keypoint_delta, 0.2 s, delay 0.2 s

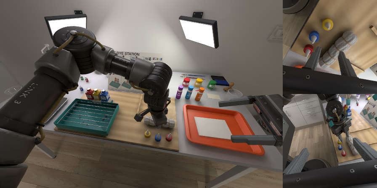R 251 260 194, -88 42 23, 24 -3 97, 110. L 75 458 325, 10 98 18, -28 -14 95, 44. Camera 561, 0 65 76, 100 0 0

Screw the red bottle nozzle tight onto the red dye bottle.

R500500500501500500501500500 L576512481467514457487497463
